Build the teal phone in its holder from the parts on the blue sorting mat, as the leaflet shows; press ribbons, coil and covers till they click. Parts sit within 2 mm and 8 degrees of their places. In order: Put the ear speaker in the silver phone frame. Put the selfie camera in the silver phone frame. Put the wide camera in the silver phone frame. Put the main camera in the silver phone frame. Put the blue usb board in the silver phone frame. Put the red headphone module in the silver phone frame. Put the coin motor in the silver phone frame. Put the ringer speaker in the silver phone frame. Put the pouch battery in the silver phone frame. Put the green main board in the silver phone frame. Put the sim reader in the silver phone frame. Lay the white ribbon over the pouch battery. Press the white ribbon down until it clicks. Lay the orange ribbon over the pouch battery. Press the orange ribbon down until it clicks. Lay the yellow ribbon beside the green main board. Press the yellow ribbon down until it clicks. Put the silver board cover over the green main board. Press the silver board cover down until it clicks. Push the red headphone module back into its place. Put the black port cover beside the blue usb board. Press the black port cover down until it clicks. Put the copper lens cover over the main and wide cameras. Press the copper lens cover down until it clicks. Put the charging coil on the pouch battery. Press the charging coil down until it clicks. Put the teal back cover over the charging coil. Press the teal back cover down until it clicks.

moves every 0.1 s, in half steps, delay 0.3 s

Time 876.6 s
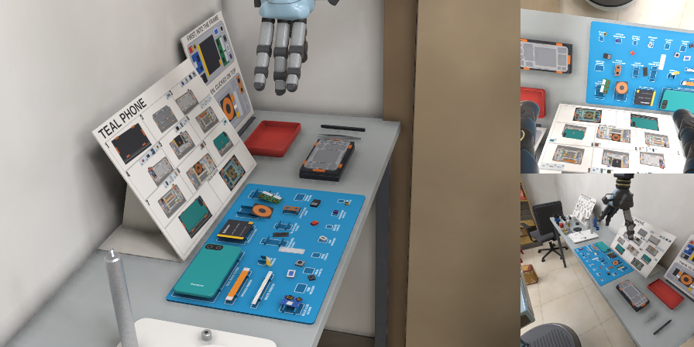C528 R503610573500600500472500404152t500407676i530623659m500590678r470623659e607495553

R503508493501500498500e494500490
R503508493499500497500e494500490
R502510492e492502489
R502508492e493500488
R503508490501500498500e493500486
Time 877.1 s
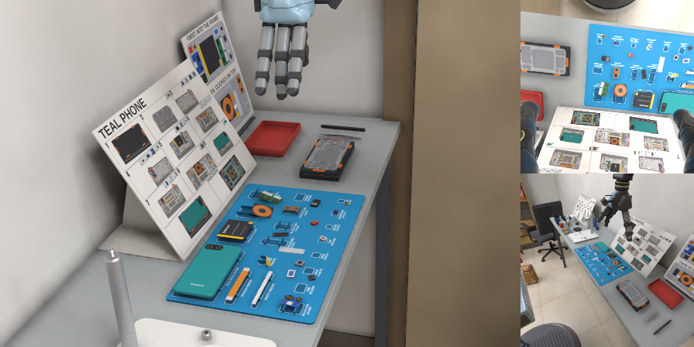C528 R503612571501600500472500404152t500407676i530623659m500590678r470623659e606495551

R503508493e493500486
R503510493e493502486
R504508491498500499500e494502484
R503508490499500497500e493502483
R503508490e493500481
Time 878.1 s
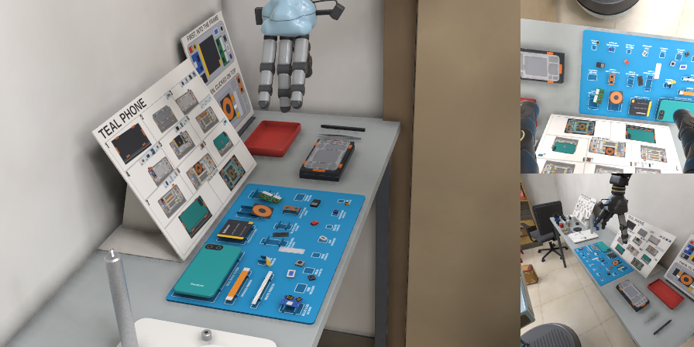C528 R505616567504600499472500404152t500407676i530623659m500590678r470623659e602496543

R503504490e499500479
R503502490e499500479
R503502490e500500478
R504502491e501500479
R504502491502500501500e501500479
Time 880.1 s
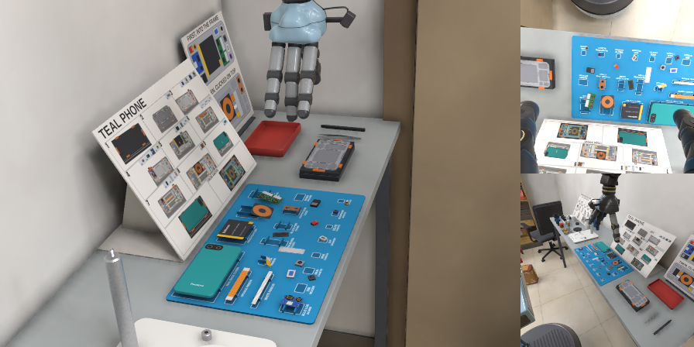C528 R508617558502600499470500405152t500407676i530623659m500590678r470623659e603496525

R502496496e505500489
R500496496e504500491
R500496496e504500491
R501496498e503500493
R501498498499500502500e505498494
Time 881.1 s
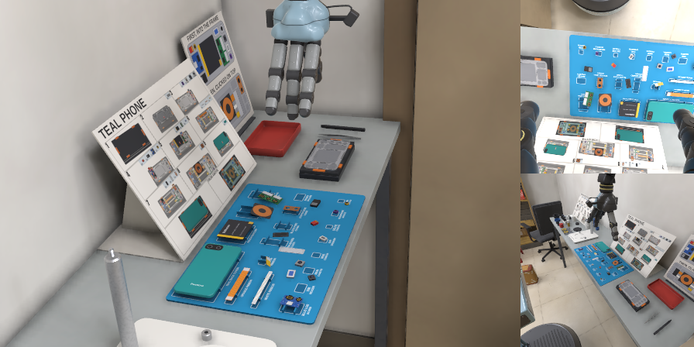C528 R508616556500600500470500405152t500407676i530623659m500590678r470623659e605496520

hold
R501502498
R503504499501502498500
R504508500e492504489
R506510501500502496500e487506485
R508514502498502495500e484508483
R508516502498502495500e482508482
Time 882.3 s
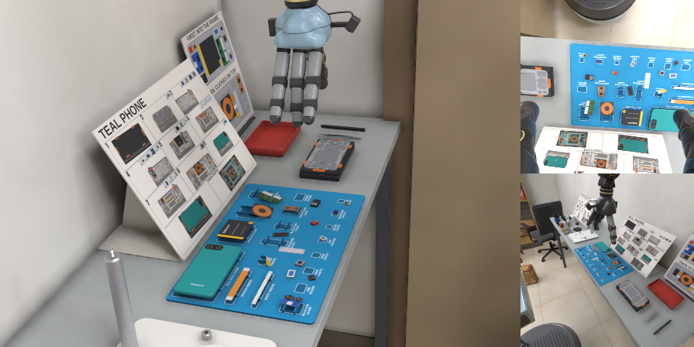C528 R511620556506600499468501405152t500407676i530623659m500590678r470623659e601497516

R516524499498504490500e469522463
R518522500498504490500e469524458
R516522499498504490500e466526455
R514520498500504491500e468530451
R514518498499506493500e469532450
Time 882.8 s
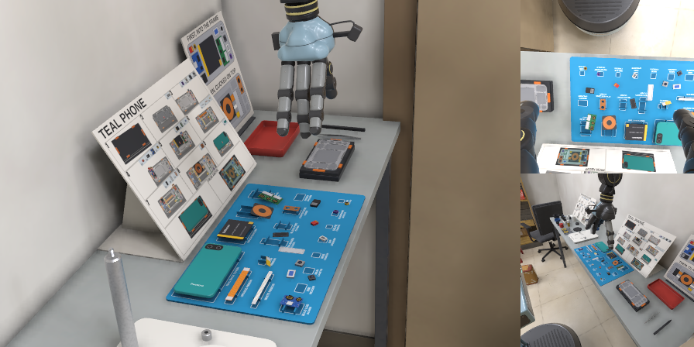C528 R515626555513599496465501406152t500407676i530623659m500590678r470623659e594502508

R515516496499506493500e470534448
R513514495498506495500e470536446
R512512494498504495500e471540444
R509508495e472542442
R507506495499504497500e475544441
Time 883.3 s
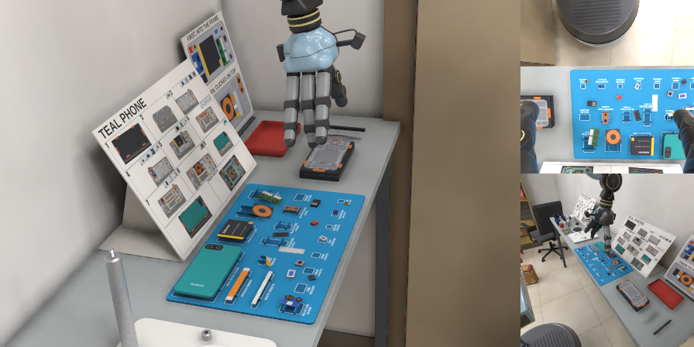C528 R519630555520598495461503408152t500407676i530623659m500590678r470623659e587509496

R506504492e477546440
R503502490500502500500e482548440
R501498489502502501500e485546439
R499496488501502503500e486548440
R497492488502500505500e490548442
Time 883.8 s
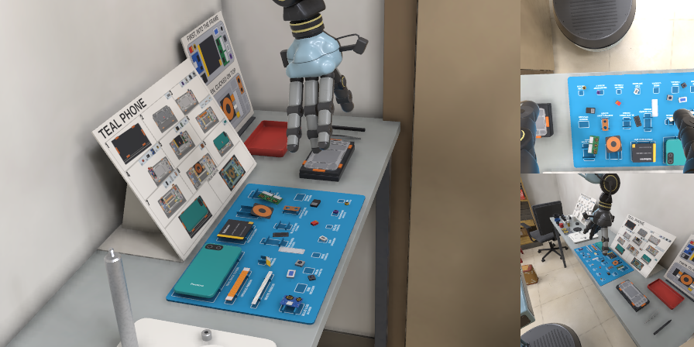C528 R520632553521597493459502409152t500407676i530623659m500590678r470623659e580519482

R496492485502500505500e492550443
R494490484502500505500e493550446
R493488483501498507500e496550449
R492486485503496508500e499548451
R493484483503496508500e500546453
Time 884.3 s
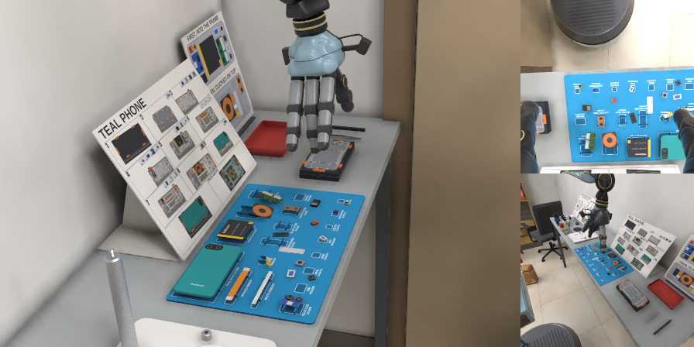C528 R520631550518598494458502409152t500407676i530623659m500590678r470623659e578531467

R491486482503496508500e500546458
R490486480500496509500e504544460
R492486480502496510500e504542464
R492484480503494508500e505538467
R491486482503494508500e506534469
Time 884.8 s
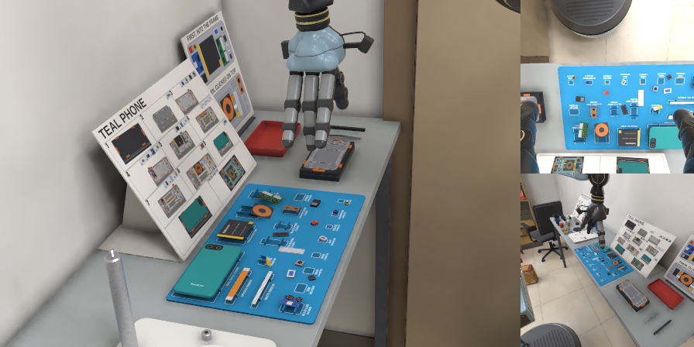C528 R517628545511599497461501408152t500407676i530623659m500590678r470623659e577543455

R493486483501496507500e506530474
R494488484502496505500e504528478
R493488486502496505500e505524480
R494492488502496505500e503522484
R495494491500496504500e503516488
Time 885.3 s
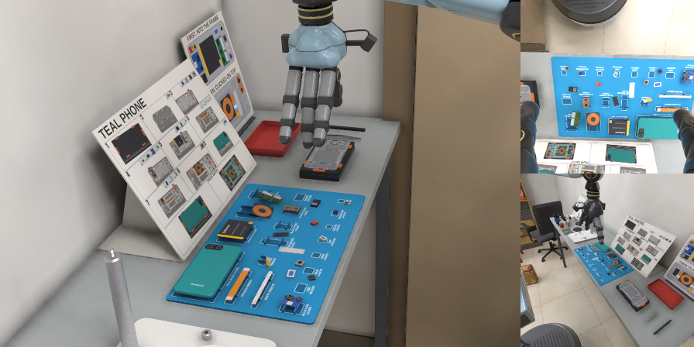C528 R515624541504600499464500407152t500407676i530623659m500590678r470623659e579552447

R497494492e502512492
Re503508495
hold
hold
R500508500499508502500t500502500m500499500
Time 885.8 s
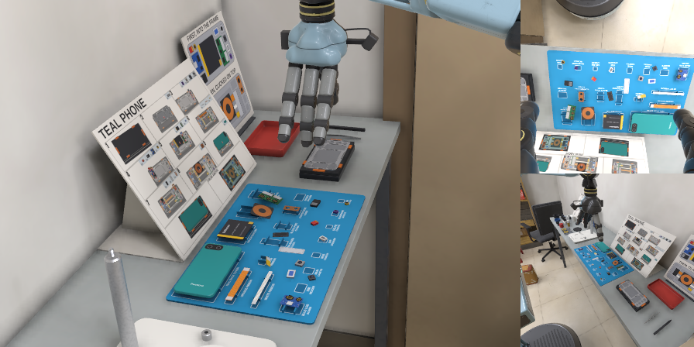C528 R514622538500600500467500406152t500407676i530623659m500590678r470623659e580557443

R500514500499518502500t500505500m500495500
R500518500500530500500t500508500m500492500e489528490
R500516500500536500500t500510500m500490500e485536489
R501516498500540500500t500510499m500490499e485540489
R501514498500540500500t500509499m500490499e486534491
R500516500500542500500t500507500m500490500e486534491
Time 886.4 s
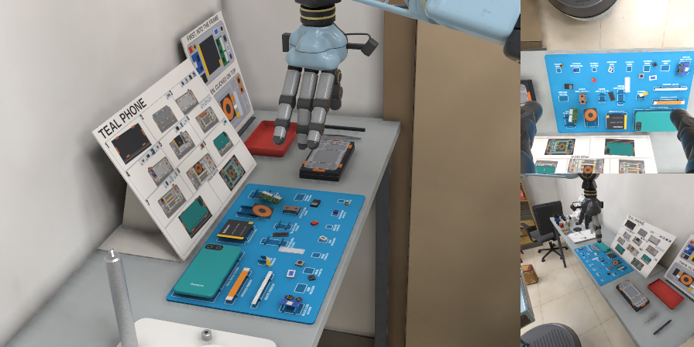C528 R514624538500600500457500410149t500413676i530623659m500585679r470623659e579560442

R500516500499544502500t500506500m500490500e485534495
R500518500499546502500t500506500m500489500e486538493
R500518500499546502500t500507500m500489500e487534494
R500518500500548500500t500508500m500489500e487536494
R498518499500550500500t500508499m500489500e487536496
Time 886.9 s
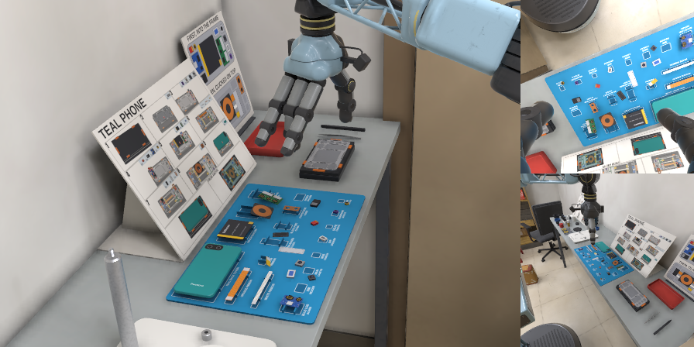C528 R514628537500600500427500431120t500425676i530623659m500569678r470623659e575570439

R500520500500554500500t500509500m500488500e485542495
R500522500499558502500t500509500m500488495e487540496
R501524498499562502500t500509500m500488490e487546496
R501524498499566502500t500509500m500489486e496518498
R498526499499568502500t500509500m500490487e503498499
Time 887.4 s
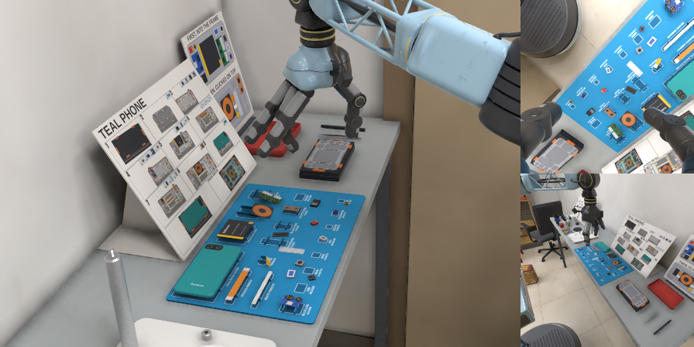C528 R513633537500600501405500469092t500436676i530623659m500552678r470623659e572579438

R500526500497570501500t500509499m500491492e499508497
R501528498499572502500t500510493m500490496e493534497
R499528497500574500500t500511489m500491499e489550495
R501526498499574502500t500511485m500490500e493538497
R499528502499574502500t500510487m500495500e504500497
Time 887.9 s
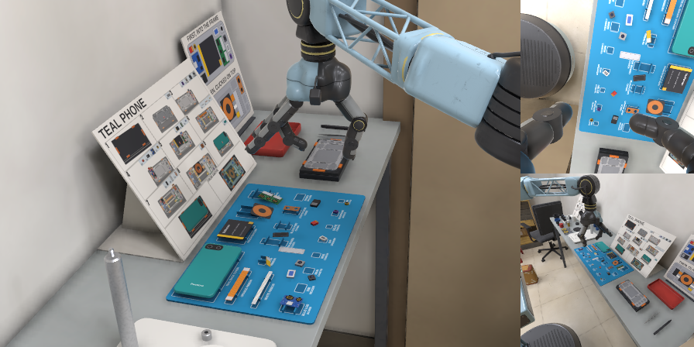C528 R513639537500600500403500526061t500448676i530623659m500533661r470623659e571585437

R500528500499574502500t500510492m500495500
R501526498499574502500t500508497m500496500
R501528498499574502500t500506500e493544497
R499526497499572502500t500505501e493546497
R500526500499572502500t500506501e491544500
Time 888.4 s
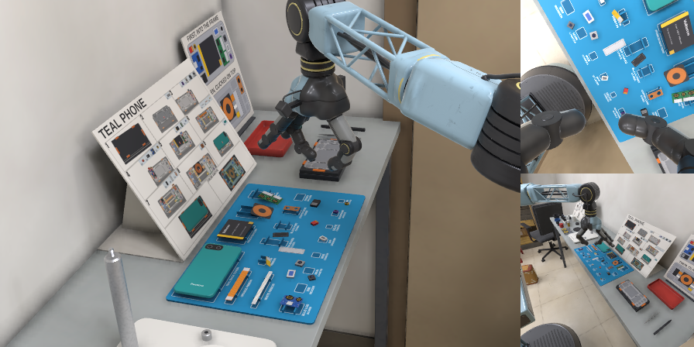C528 R513646537500600500439500579032t500466658i530623659m500522660r470623659e570590436

R500528500499574502500t500505500e493538501
R500528500500574500500t500505500e496530500
R500528500500574500500t500505500e506492496
R498528499499572502500t500502499m500496498
R501528498499574502500m500500499
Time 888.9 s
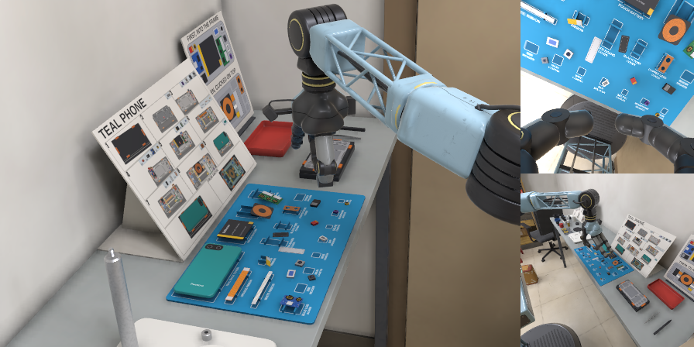C528 R513653536500600500499500600021t500474658i530623659m500518660r470623659e568601435

R501528498499574502500t500501499m500499499e499530497
R501526498499574502500t500502500m500502501e500534496
R500526500499572502500e499534497
R498526499500572500500e499534497
R498526499500570500500e498530499
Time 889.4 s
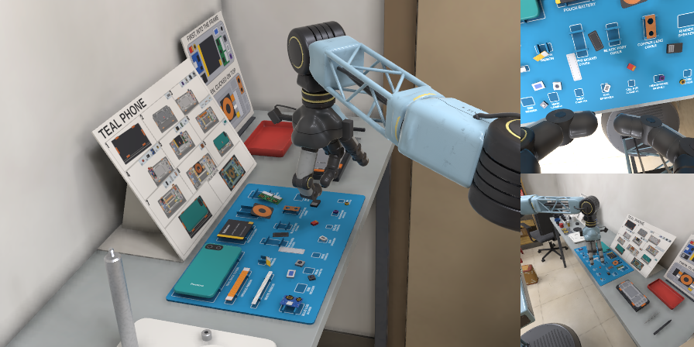C528 R513661536500600500560500580016t500478658i530623659m500517659r470623659e569603434

R500524500499568502500e501524498
R502526501499562502500e501524498
R500524500499560502500e501522498
R498520499500556500500e498518499
R500522500500554500500e499518497
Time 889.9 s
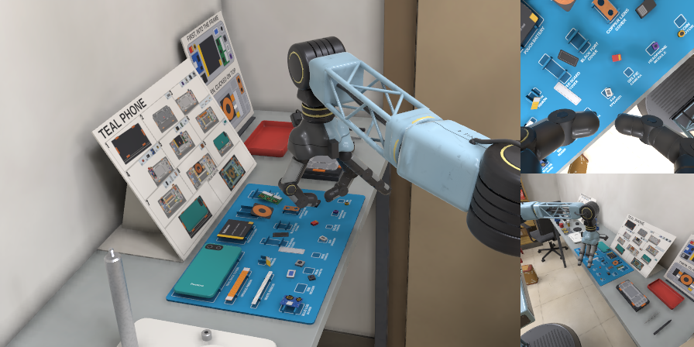C528 R513667536500600500595500530015t500479658i530623659m500518660r470623659e569610434

R500518500499550502500
R500516500499548502500
R500516500499544502500
R500516500500542500500e499522502
R500516500500542500500e499526502
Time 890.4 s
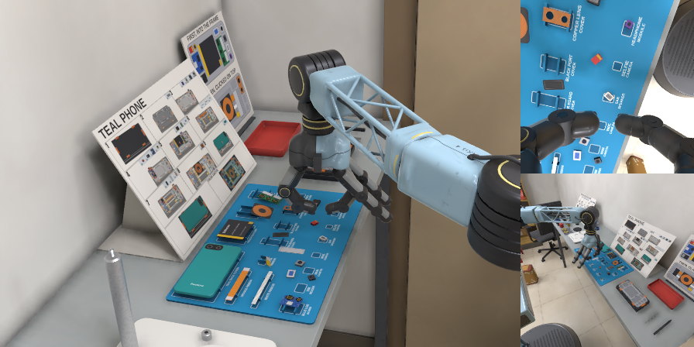C528 R513673535500600500598500481015t500480658i530623659m500518660r470623659e569615434

R500516500500540500500e499520502
R500514500499540502500e504508497
R502514501499538502500e500510500
R500516500500532500500
R500524500500522500500
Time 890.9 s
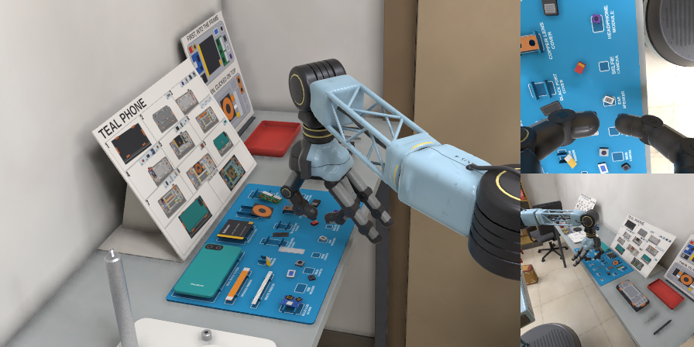C528 R513677535500600500584500446015t500480658i530623659m500518660r470623659e569618434

R500512500500512500500
hold
hold
hold
R502516501498506499500
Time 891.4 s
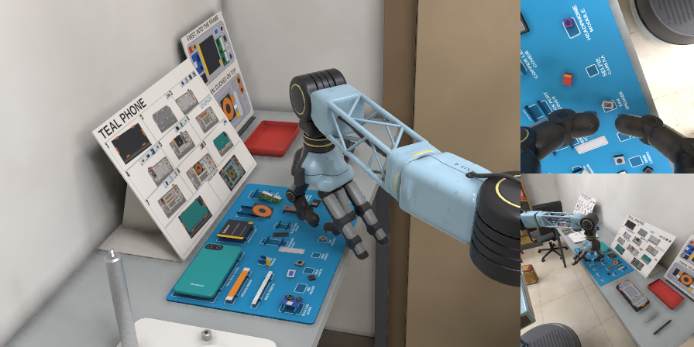C528 R513681535500600500569500427015t500480658i530623659m500518660r470623659e569621434

R505532503498512499500
R505536503498510499500e499522502
R504526502
R500516500
R500510500
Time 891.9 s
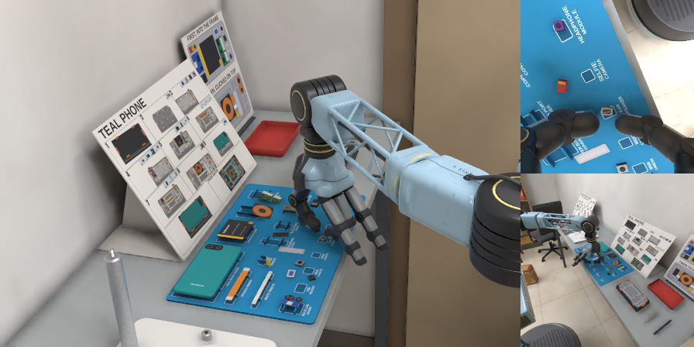C528 R514685535501600499564499424015t500480658i530623659m500518660r470623659e569621434

R500506500
Rt500501500m500499500
Rt500504501m500496501
hold
Rt500504501m500496501
Rt500504500m500496500
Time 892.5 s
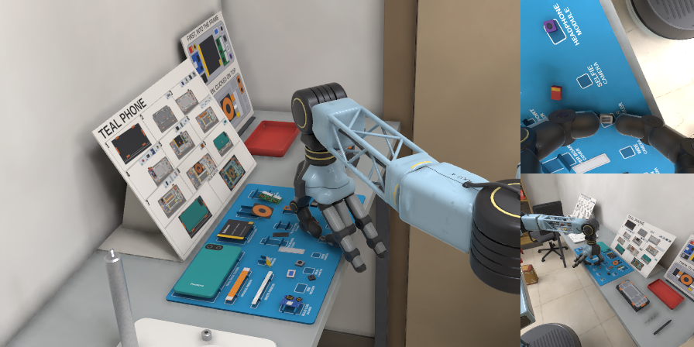C528 R514688535501600499564499423015t500480657i530623659m500518659r470623659e569624434

Rm500495500
R502506501t500499500m500499500
Ri500501499r500501499
hold
Ri500500499r500500499
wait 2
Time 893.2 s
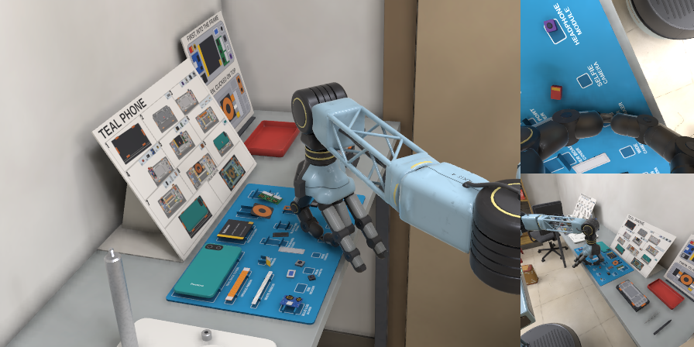C528 R514688535500600499564499423007t500483657i530622659m500514660r470622659e569624434

R502494501
R503480504
R507460512501496498500i500505496r500505496e491482505
R514446527503492499500e488480507
R528442549504486500500t500501500i500507494m500499500r500507494e475480519
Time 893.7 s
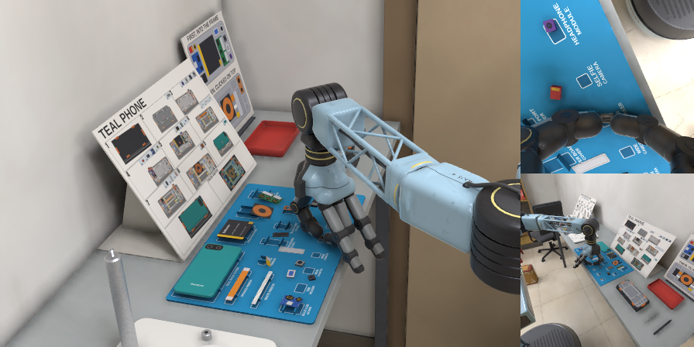C528 R514688535501600499564499423007t500483657i530618663m500514659r470618663e569624434

R539446572504482500500t500505500m500496500
R547460587505480498500m500496500e451480537
R547464596507480499500t500505500m500495500e445482545
R545474597508480497500t500504500m500496500e444494548
R527484564t500504500
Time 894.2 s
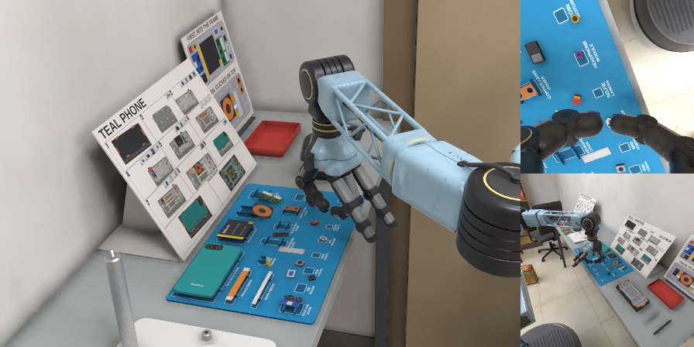C528 R519676544500600501571500429005t500484658i530624658m500512660r470624658e564618437

Rt500500499i500499500m500499500r500499500
Rt500500499i500499501m500498499r500499501
R501500498500500500500i500499501r500499501
R496498494t500499500m500500499
R490498480497504501500t500496500i500499500m500505500r500499500
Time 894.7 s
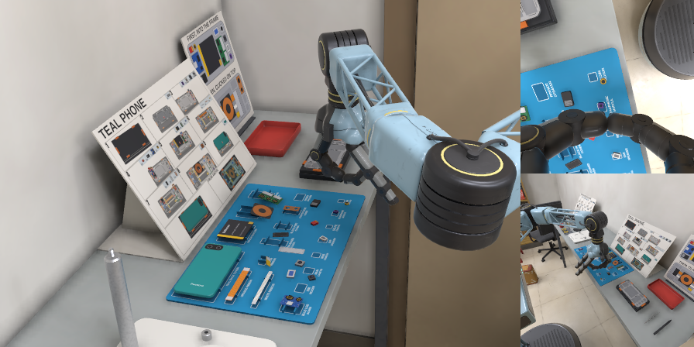C528 R527670562501600505579502439000t500489658i530624658m500509661r470624658e554615446

R479500457497508501500t500493501i500501499m500509500r500501499e525506476
R469504439497512501500t500493500i500502498m500509500r500502498e536510466
R463510425497516501500i500505496r500505496e544510459
R459518418496518503500
R461530424495518502500i500502498r500502498e543516465
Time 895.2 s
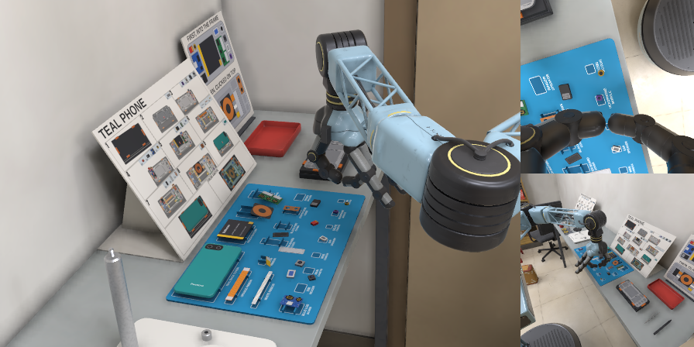C528 R525670558500600504577502437004t500485658i530621660m500512660r470621660e556615444

R466538433495514502500
R477540456497512501500
R487534476497506501500e514518489
R496522494e504514497
R500510500497500501500e500510500
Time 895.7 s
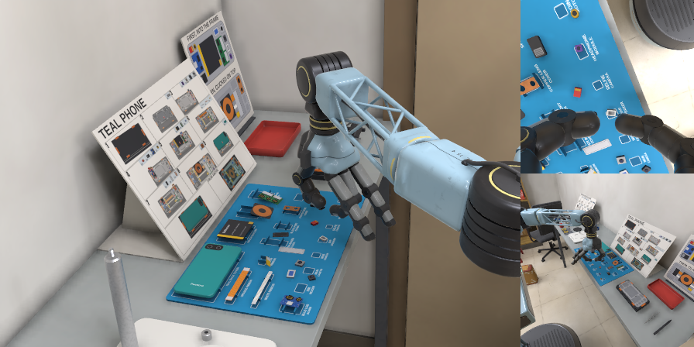C528 R516676539500600501567501426015t500480658i530625657m500518660r470625657e567618435

hold
hold
hold
R498518499
R498534499498500499500
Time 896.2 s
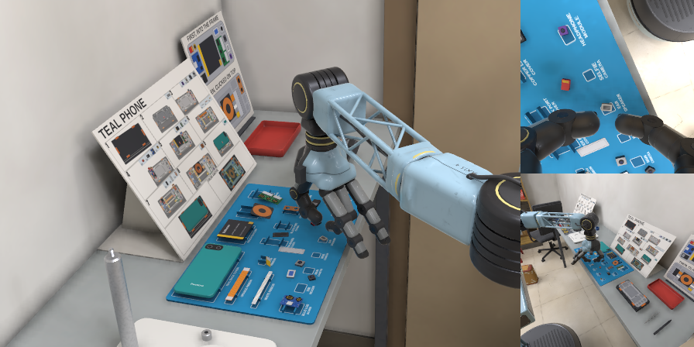C528 R514680536500600500565500424015t500480658i530625657m500518660r470625657e569621434

R498538499e498520504
R500526500e498516504
R500516500e503514499
R500512500e503506499
Re499502502
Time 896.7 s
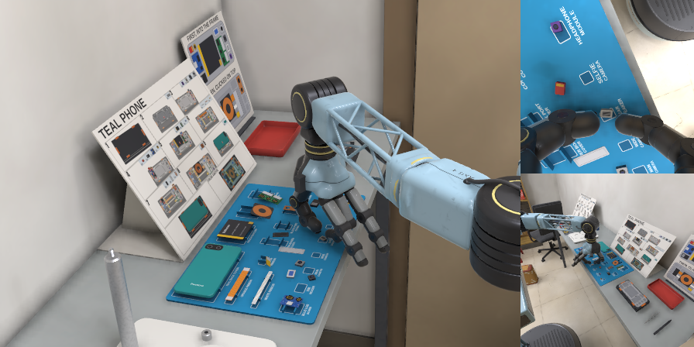C528 R514686535501600499565499424015t500480658i530625657m500518660r470625657e569623434

R502506501
hold
Rt500503501m500497501
Rt500505501m500496501
hold
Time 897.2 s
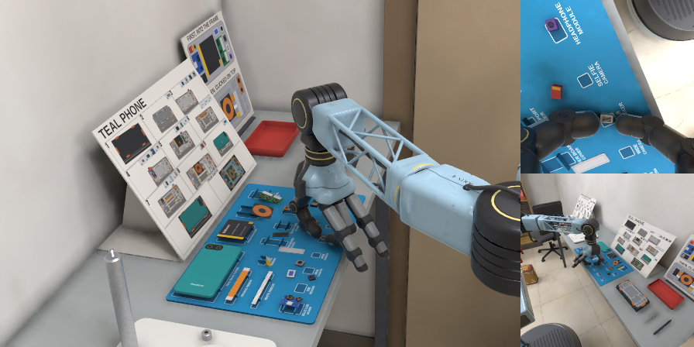C528 R514688535500600499565499424015t500480657i530625657m500518659r470625657e569625434

Rm500496501
Rt500503500m500496500
R500506500t500499500m500499500
Ri500498502r500498502
Ri500497503r500497503
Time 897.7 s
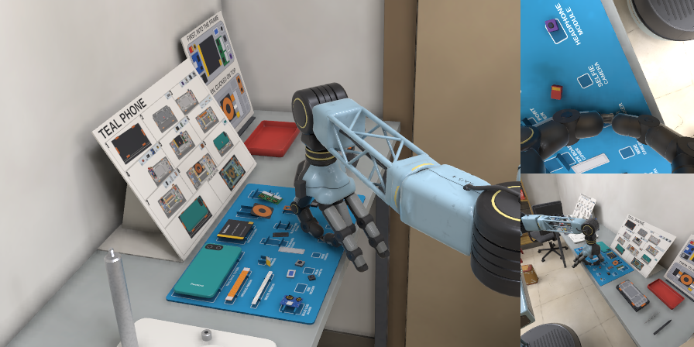C528 R514688535500600499565499424007t500484658i530625657m500514660r470625657e569625434

Rm500500501
hold
hold
R500492500
R501478503e497488501
R507460512500496500500i500500499m500499500r500500499e490482506
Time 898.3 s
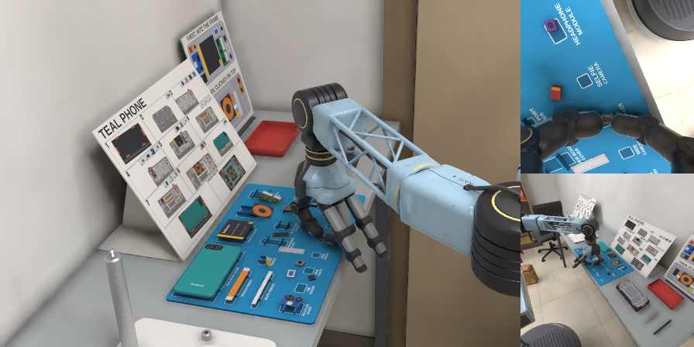C528 R514688535500600499565499424007t500484657i530622660m500514659r470622660e569625434

R516448527503492499500e483476512
R527444551504486500500t500501500i500503497r500503497e473476520
R537446571505484498500t500505500i500506495m500495500r500506495e463476527
R544456588505480498500e450482540
R546464598505480498500m500495500e444486547
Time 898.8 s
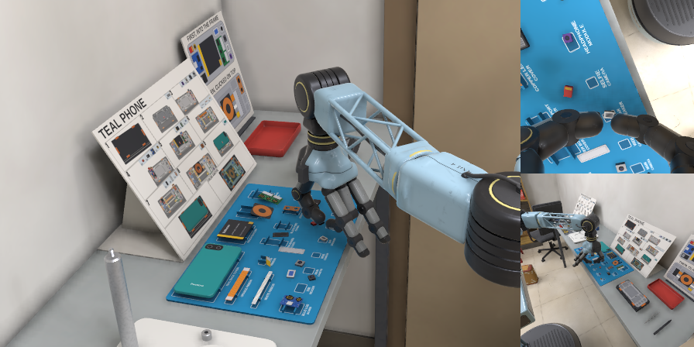C528 R516680539501600500568500427007t500483657i530618663m500514660r470618663e568622435

R543476596507480499500t500504500m500496500e443492550
R525484563t500504500e464492534
Rt500499500m500499499
Rt500500499i500499501m500498499r500499501
Ri500498501r500498501
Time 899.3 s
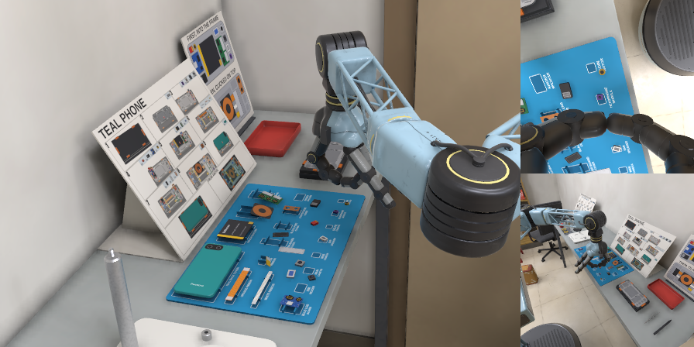C528 R526670561500600504579503439000t500488658i530624657m500509661r470624657e556616445

Rt500501500i500498502r500498502
R497500496
R493498486500502500500t500497500i500501499m500502499r500501499
R486500469497506501500t500493500i500501499m500507500r500501499
R475502446497510501500t500492501i500502498m500509500r500502498e532500471
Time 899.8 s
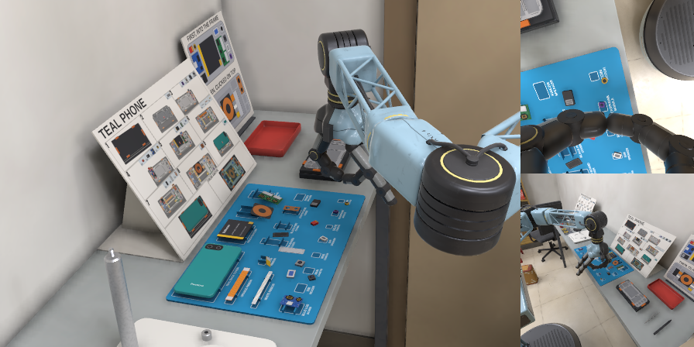C528 R526670562500600505579503439000t500488658i530623659m500509660r470623659e554616446

R467506431496514500500t500494500i500504496r500504496e541510464
R459514418496516500500e546516460
R459522418495518502500e548512461
R465538425495518502500i500503497r500503497e542520469
R472538442495516502500e530516479
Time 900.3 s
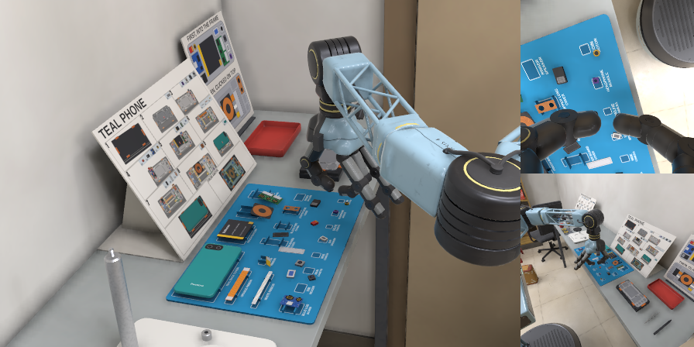C528 R521670550501600503574502433013t500481658i530622660m500517660r470622660e560617441

R484542468
R492532485497504501500
Ri500503497r500503497
hold
hold
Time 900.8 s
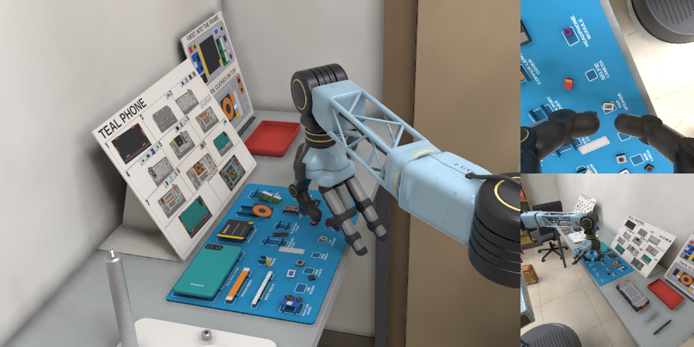C528 R514680536501600501566500425015t500480658i530621660m500518660r470621660e569622434

R502500501i500503497r500503497
hold
Ri500503497r500503497
Ri500503497r500503497
Ri500503497r500503497
R502500501i500507494r500507494
hold
Ri500508493r500508493
R500506500i500503497r500503497
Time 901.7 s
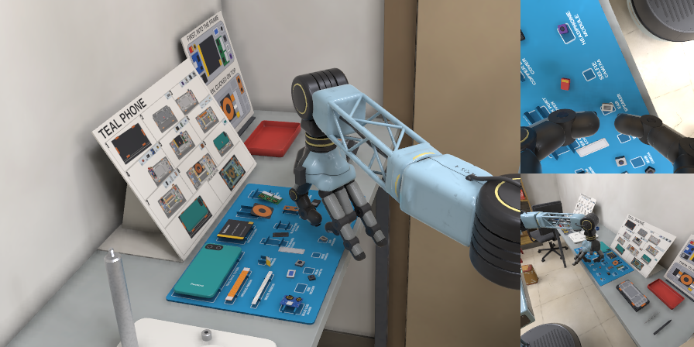C528 R514681535500600500565500424015t500480658i530617663m500518660r470617663e569622434

R500520500498500499500
R501532498e498516504
R500532500e502524501
R500524500
R500514500
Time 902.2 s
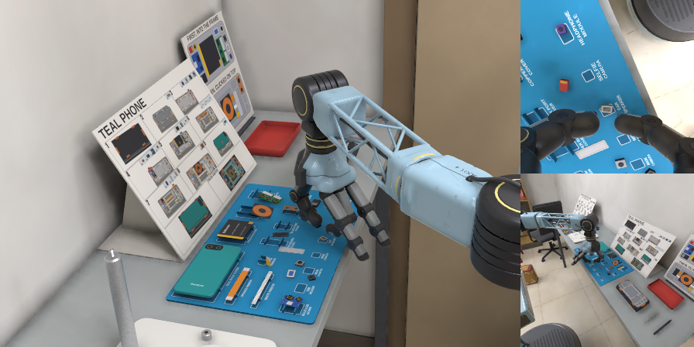C528 R514682535500600500565499424015t500480658i530624657m500518660r470624657e569622434

R500510500
hold
R500504500m500501500
Rt500501500m500499500
Rt500504500m500496500
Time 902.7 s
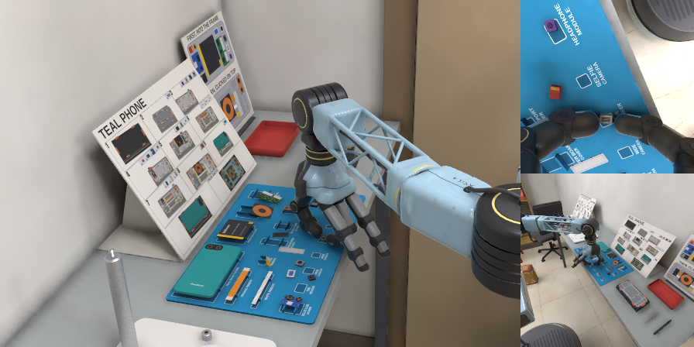C528 R514688535501600499565499424014t500480658i530625657m500517660r470625657e570626434

hold
Rt500504501m500496501
Rt500504501m500496501
Rt500499501m500501501
Rt500499500i500498502m500500499r500498502
Ri500497503m500500499r500497503
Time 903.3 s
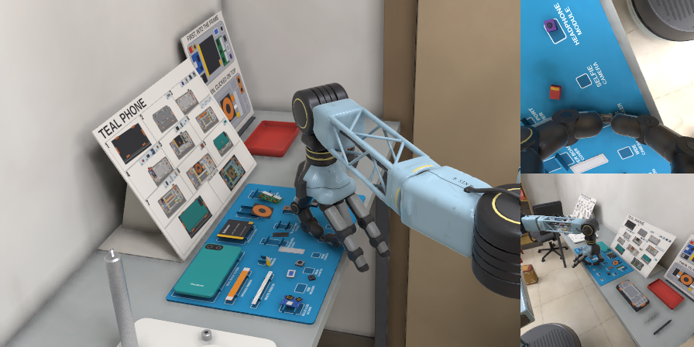C528 R514688535500600499565499424007t500483658i530625657m500514660r470625657e570626434

R500504500
hold
hold
R500492500
R501478503
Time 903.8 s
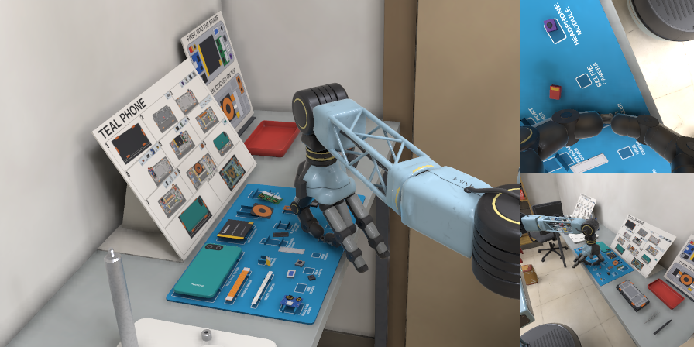C528 R514688535500600499565499424007t500483657i530622659m500514659r470622659e570626434

R507458512e488476507
R516446527e481476511
R529444551t500503500i500503497m500498501r500503497e467472522
R537446571t500505500m500496501e451470538
R544458590t500505500e439470548
R544464599t500504500m500495500e430474562
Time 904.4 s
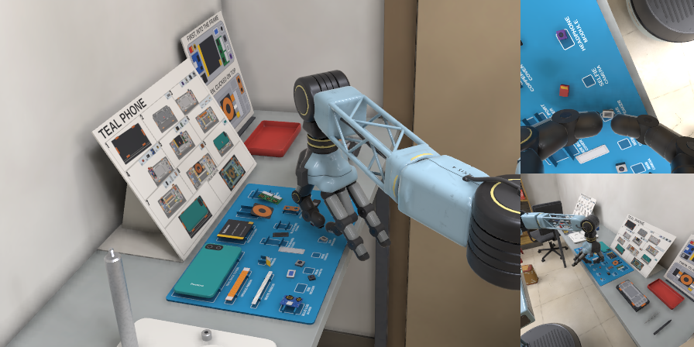C528 R515681538500600499565499424008t500483658i530622660m500514659r470622660e568622435

R536478582t500504500m500495500e442480552
R520492543t500499500m500499500e472498526
Rt500500499i500502498m500499499r500502498e496500505
Rt500501499m500498499
Ri500501499m500498499r500501499
